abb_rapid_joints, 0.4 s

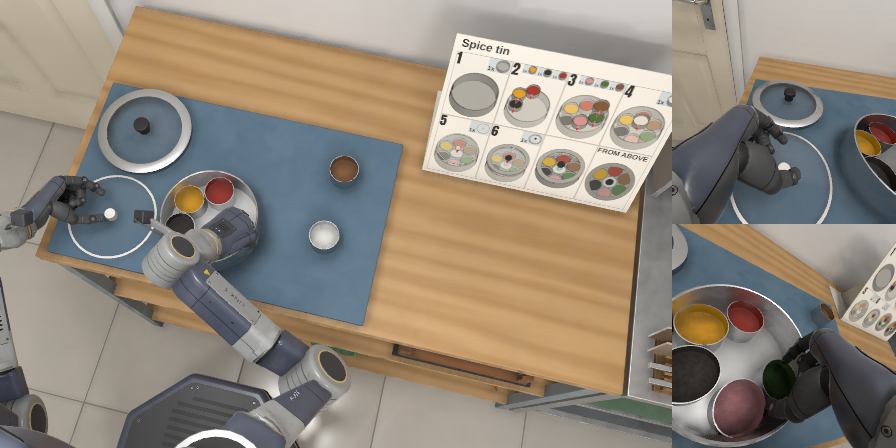R joints 16 37 -70 98 -2 -103 77, 471 -57 62, 0 0 -100, 90 -43 0, 35, tips 15 13 125, 15 80 126, 6 45 63, -10 42 56, -22 41 51. L joints 65 0 -41 110 39 -70 11, 474 206 83, 23 -65 -72, -94 -34 0, 22, tips 15 -21 125, 15 -73 126, 6 -43 75, -9 -40 66, -22 -39 60. Torso joints 643. Base. Camera 164 -326 1212, 31 7 -95, 23 -97 0
T_ROB_R: MoveAbsJ [16.0,36.7,-70.0,98.2,-2.2,-103.4,77.0], vmax, fine, tool0;
T_ROB_R: g_MoveTo 34.6;
T_ROB_R: Set_thumb [15.1,12.7,124.5];
T_ROB_R: Set_index [15.1,80.1,125.6];
T_ROB_R: Set_middle [6.3,44.5,62.6];
T_ROB_R: Set_ring [-10.0,42.4,56.2];
T_ROB_R: Set_little [-21.7,41.4,51.0];
T_ROB_L: MoveAbsJ [64.9,-0.4,-40.9,109.8,39.1,-70.5,11.2], vmax, fine, tool0;
T_ROB_L: g_MoveTo 21.9;
T_ROB_L: Set_thumb [15.0,-21.1,124.9];
T_ROB_L: Set_index [15.2,-72.6,125.7];
T_ROB_L: Set_middle [6.3,-43.3,74.5];
T_ROB_L: Set_ring [-9.5,-39.9,65.5];
T_ROB_L: Set_little [-21.5,-39.1,60.1];
Set_torso [643.1];
Set_base [0.0,0.0,0.0];

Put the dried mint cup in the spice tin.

T_ROB_R: MoveAbsJ [16.1,36.4,-70.2,97.9,-2.5,-102.9,77.2], vmax, fine, tool0;
T_ROB_R: g_MoveTo 38.9;
T_ROB_R: Set_thumb [15.3,10.6,124.5];
T_ROB_R: Set_index [15.9,82.5,125.5];
T_ROB_R: Set_middle [6.3,44.6,62.6];
T_ROB_R: Set_ring [-10.5,41.9,56.7];
T_ROB_R: Set_little [-21.0,40.6,51.7];
T_ROB_L: g_MoveTo 21.1;
T_ROB_L: Set_thumb [15.2,-21.1,124.9];
T_ROB_L: Set_index [15.0,-71.8,124.9];
T_ROB_L: Set_middle [6.1,-43.4,74.5];
T_ROB_L: Set_ring [-9.6,-40.7,66.0];
T_ROB_L: Set_little [-20.8,-39.4,59.7];
